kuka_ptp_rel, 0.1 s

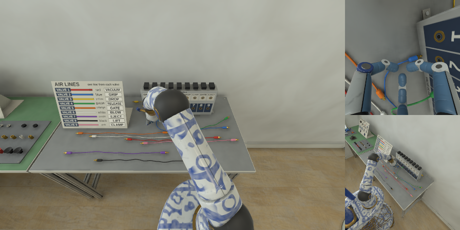R joints -34 49 -7 87 -12 26 87, 615 264 890, 37 1 -93, 64 -72 25, 19, tips 0 -17 132, 15 9 133, -15 8 133. Torso joints 572. Base. Head 0 48. Camera 19 151 1595, 67 0 -74, 0 -100 0

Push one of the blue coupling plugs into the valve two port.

PTP_REL {A1 2.47, A2 2.87, A3 2.99, A4 -5.74, A5 0.81, A6 7.22, A7 -5.09}
GRIP(18.6)
